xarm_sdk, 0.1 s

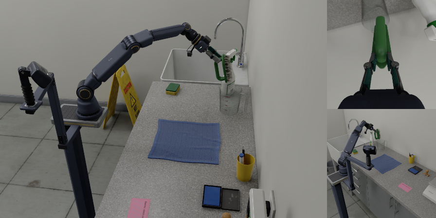R 740 261 1218, 77 -3 -64, 13 98 11, 25. Camera 763 -1401 1947, -16 83 -53, 98 17 -2
arm.set_servo_cartesian([740.4, 261.1, 1217.9, 170.3, 49.3, 164.9])
arm.set_gripper_position(224)

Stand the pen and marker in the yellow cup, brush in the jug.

arm.set_servo_cartesian([757.2, 257.2, 1218.3, 177.2, 50.1, 173.8])
arm.set_gripper_position(120)
